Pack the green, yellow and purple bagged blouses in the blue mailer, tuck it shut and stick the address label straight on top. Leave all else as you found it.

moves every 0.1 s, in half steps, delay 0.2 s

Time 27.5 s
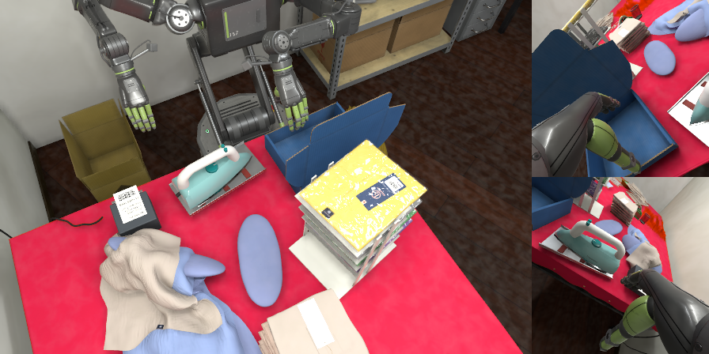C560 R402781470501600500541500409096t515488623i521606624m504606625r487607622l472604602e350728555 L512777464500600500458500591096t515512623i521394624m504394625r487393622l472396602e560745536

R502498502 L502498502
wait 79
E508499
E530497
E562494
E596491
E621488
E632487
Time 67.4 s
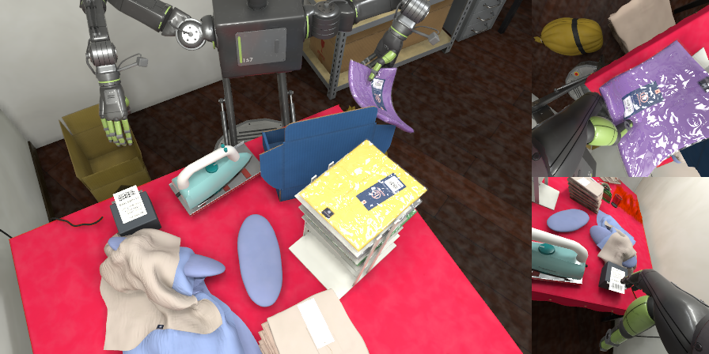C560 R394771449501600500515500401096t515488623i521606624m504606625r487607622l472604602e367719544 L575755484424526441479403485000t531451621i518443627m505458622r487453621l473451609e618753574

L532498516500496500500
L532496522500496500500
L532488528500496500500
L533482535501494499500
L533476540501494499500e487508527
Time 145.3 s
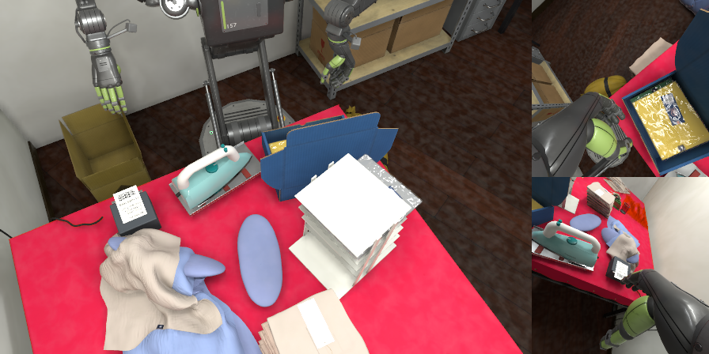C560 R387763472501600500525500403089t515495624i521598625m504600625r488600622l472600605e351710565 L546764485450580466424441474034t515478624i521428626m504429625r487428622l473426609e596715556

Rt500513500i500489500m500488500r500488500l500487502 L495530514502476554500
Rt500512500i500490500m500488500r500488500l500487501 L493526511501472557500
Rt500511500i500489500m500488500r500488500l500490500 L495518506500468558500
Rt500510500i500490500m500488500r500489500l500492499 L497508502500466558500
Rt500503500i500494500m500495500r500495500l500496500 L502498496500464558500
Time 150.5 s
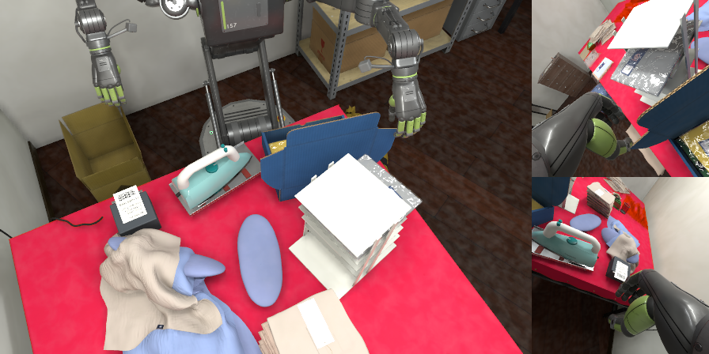C560 R387763472501600500525500403034t515522624i521571625m504571626r488572622l473574609e351710565 L586747432499600508475492596034t515478624i521428626m504429625r487428622l473426609e574724522

hold
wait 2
R500496500 L501498502
R502496496499500498500
R503494490498500497500e493514491
R501492482495500496500e488522484
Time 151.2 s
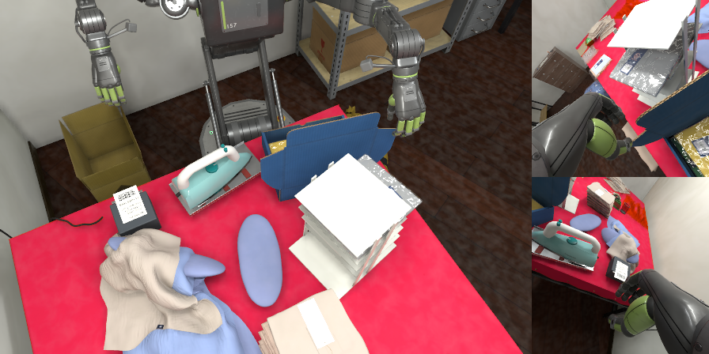C560 R387762472501600500525500403034t515522624i521571625m504571626r488572622l473574609e351710565 L586747432498600509474491596034t515478624i521428626m504429625r487428622l473426609e574724522

R500490474494500495500e486526478
R501488469492498493500e483532475
R502488463491498492500e483538468
R502488458491500489500e483544462
R505486451491502489500e483550455
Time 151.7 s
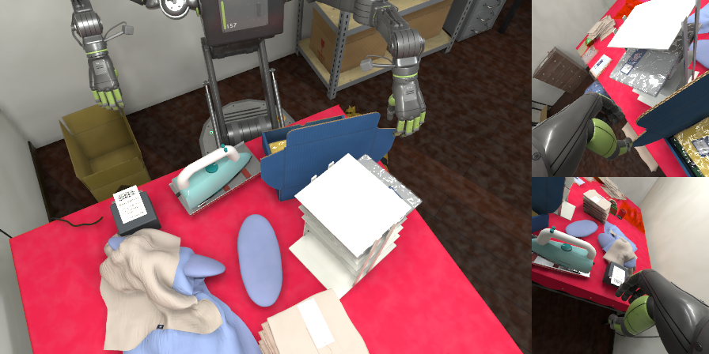C560 R387761466505600496525495403034t515522624i521571625m504571626r488572622l473574609e348716561 L585747432498600509474491596034t515478624i521428626m504429625r487428622l473426609e574724521

R507486447490502487500e485556448
R510484441489500486500e490556442
R512486437491500485500e495560435
R515486435491502482500e500564432 L502498503
R520488431492502481500
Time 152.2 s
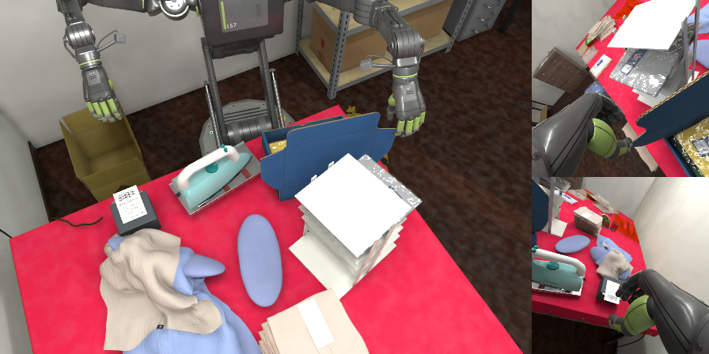C560 R388757451517598487524484404034t515522624i521571625m504571626r488572622l473574609e344730548 L585747432498600509474491596034t515478624i521428626m504429625r487428622l473426609e574724522

R526490429494502479500
R533494429496502478500
R540494428497502480500
R549496429498502478500
R556498431501502479500
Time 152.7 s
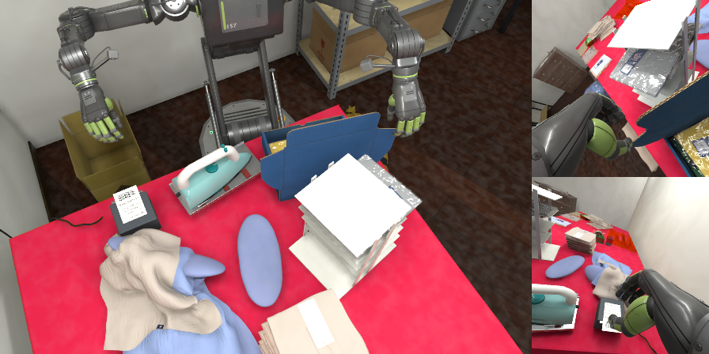C560 R395754431535592482518474405034t515522624i521571625m504571626r488572622l473574609e347747527 L585747432498600509474491596034t515478624i521428626m504429625r487428622l473426609e574724522

R565500434504500479500
R576502438507498479500e570538418
R585504444510498480500e580538420
R595506449511496481500e586534428
R601508457512494483500e588522434
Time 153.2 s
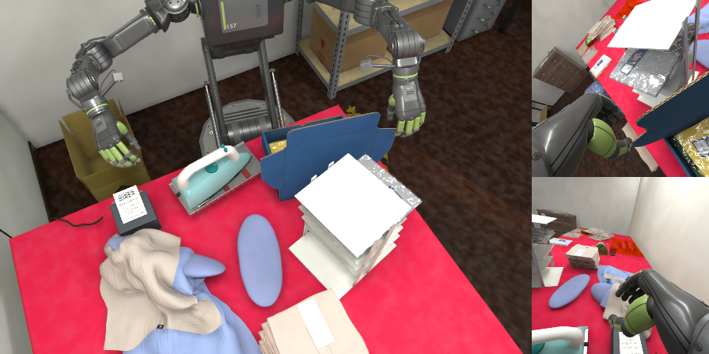C560 R411754412553584485513474404034t515522624i521571625m504571626r488572622l473574609e362760504 L585747432498600509474491596034t515478624i521428626m504429625r487428622l473426609e574724522

R607506465512494486500e590514440
R612506474513494487500e592510446
R615506482514492489500e593504453
R615504489515490491500e595500462
R613504499515490493500e589494469
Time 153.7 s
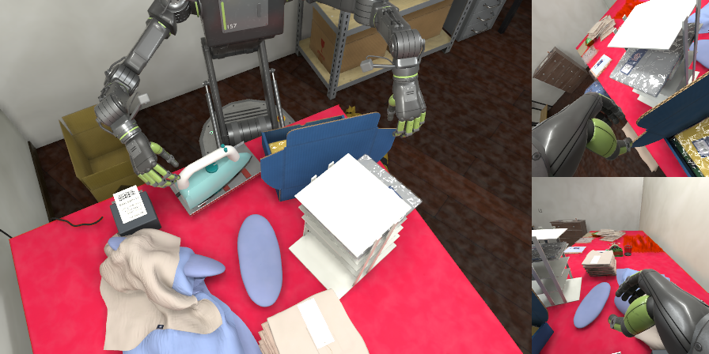C560 R438757401566575498515484402034t515522624i521571625m504571626r488572622l473574609e385766487 L586747432498600509474491596034t515478624i521428626m504429625r487428622l473426609e574724522

R608504505514490495500e586492474
R601502510512490496500e578490480
R593504516512490499500e569490487
R586502519510490500500e565488490
R573500519510492500500e558486493
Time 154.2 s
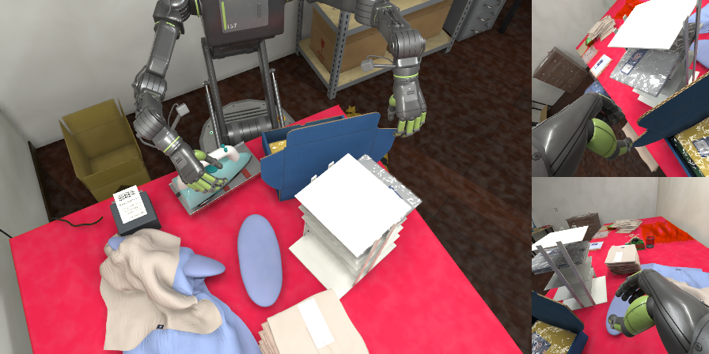C560 R468758400570570515524496403034t515522624i521571625m504571626r488572622l473574609e408765479 L586747432498600509474491596034t515478624i521428626m504429625r487428622l473426609e574724522

R562500518508494501500e550488496
R549498518506494501500
R537500515504494499500
R523498510
R511498507
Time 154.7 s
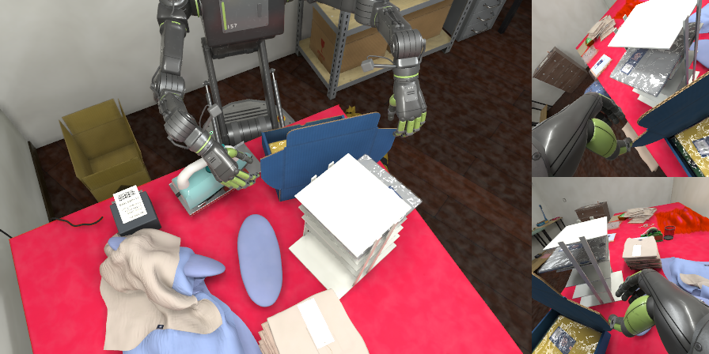C560 R488759404568568526531505405034t515522624i521571625m504571626r488572622l473574609e422762477 L586747432498600509474491596034t515478624i521428626m504429625r487428622l473426609e574724522

R501498504500500500500
hold
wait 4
R495498504
hold
hold
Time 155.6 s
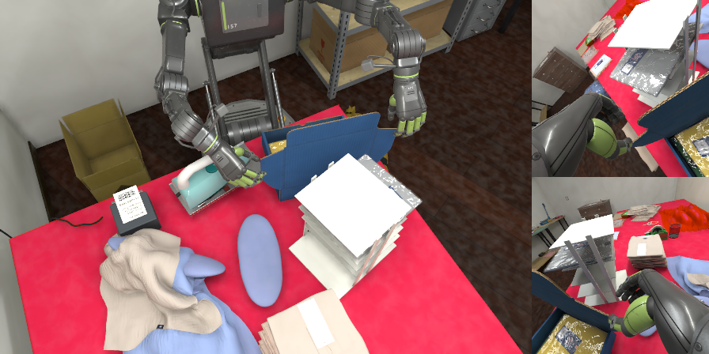C560 R491759406568568528533506406034t515522624i521571625m504571626r488572622l473574609e424762477 L586747432498600509474491596034t515478624i521428626m504429625r487428622l473426609e574724522

hold
R502502509 L496508508
R508510517 L493518511
R516522523 L493532513e524516514
R522528526 L491542515e528520516
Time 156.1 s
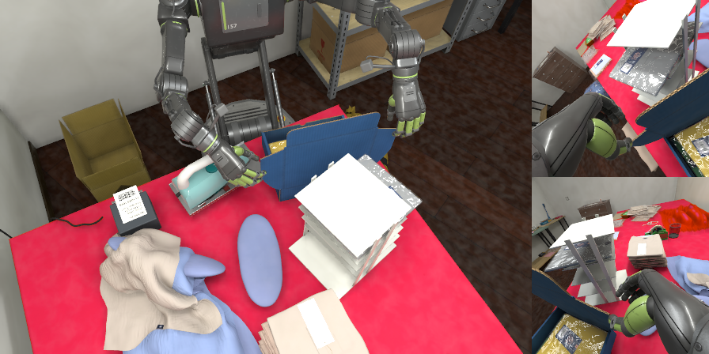C560 R491760407568568528533506406034t515522624i521571625m504571626r488572622l473574609e424762478 L586749432498600509474491596034t515478624i521428626m504429625r487428622l473426609e575724523

R526530523 L493546513e525526516
R528528519 L495544509e517524509
R521522514 L498534507501500502500
R515512509500500500500 L496518505
L495506504
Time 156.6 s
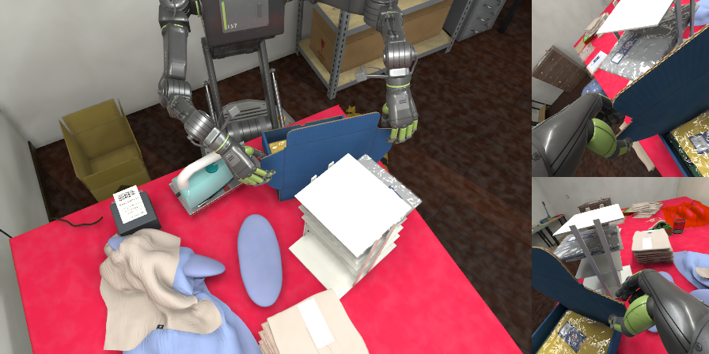C560 R498768412568568528533506406034t515522624i521571625m504571626r488572622l473574609e425771480 L585760435498600509474491596034t515478624i521428626m504429625r487428622l473426609e582730527

hold
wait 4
R497498502
L494496502
hold
hold
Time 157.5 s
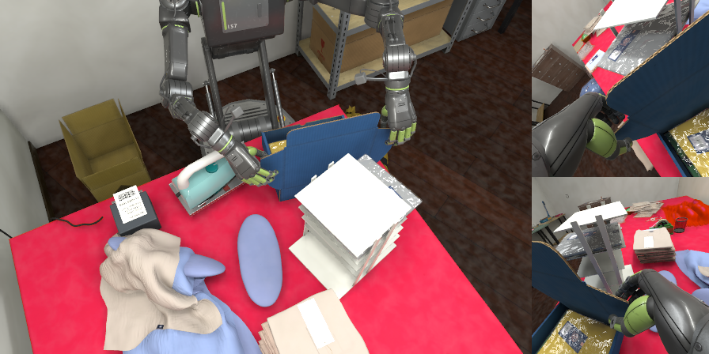C560 R499769412568568528533506406034t515522624i521571625m504571626r488572622l473574609e425772480 L584762435497600509474491596034t515478624i521428626m504429625r487428622l473426609e583731528

hold
Rt500504500i500495500m500494500r500495500l500495500 Lt500495500i500506500m500505500r500505500l500505500
hold
Rt500504500i500494500m500494500r500494500 Li500506500m500505500r500505500l500505500
Rt500504500i500494500m500494500r500494500l500495500 Lt500496500i500506500m500505500r500505500l500505500
Ri500495500m500494500r500494500l500495500 Lt500496500i500506500m500505500r500505500l500505500
